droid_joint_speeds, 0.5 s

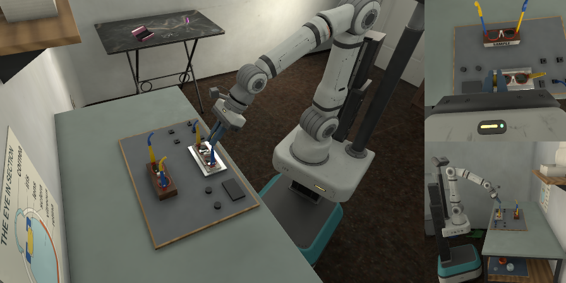R joints 23 -7 123 1 30 0, 485 -183 155, 52 -22 -83, -40 -92 -1, 7. Torso joints 318. Base. Camera 987 247 741, -57 -48 -67, -65 76 0

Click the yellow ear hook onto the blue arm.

[-0.02, 0.01, 0.01, -0.05, -0.02, 0.04, 1.00, 0.000, 0.000, 0.000, 0.000]
